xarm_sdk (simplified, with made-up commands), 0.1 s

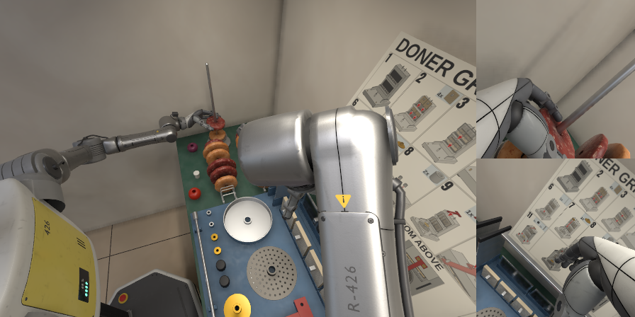R 620 -170 511, 0 0 -100, 100 0 0, 104, tips 9 -10 133, 25 112 135, 7 113 135, -11 113 131. L 687 549 161, 72 -67 -19, -68 -73 0, 71, tips 10 3 135, 24 -70 133, 7 -100 136, -11 -79 131. Base. Camera 400 -319 899, 28 60 -75, 88 -46 -4
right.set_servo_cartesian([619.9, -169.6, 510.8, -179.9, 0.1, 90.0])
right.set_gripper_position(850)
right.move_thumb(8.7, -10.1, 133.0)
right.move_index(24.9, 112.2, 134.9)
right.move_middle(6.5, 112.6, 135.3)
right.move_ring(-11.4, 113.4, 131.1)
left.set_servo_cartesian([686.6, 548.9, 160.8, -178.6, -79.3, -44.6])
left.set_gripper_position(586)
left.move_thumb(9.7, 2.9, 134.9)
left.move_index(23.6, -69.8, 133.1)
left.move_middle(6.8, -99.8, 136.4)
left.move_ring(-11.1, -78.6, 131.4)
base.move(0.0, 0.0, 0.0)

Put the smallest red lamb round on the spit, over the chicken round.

right.set_servo_cartesian([620.1, -169.5, 510.7, -179.8, 0.0, 90.0])
right.move_thumb(8.8, -9.9, 133.1)
right.move_middle(6.5, 112.7, 135.4)
right.move_ring(-11.1, 113.7, 131.3)
left.set_servo_cartesian([686.8, 549.1, 127.9, -179.1, -78.9, -44.0])
left.set_gripper_position(461)
left.move_thumb(8.8, -15.2, 136.9)
left.move_index(23.5, -69.7, 132.8)
left.move_middle(6.4, -78.2, 133.3)
left.move_ring(-11.1, -79.1, 131.3)
base.move(-0.2, 0.0, 0.0)
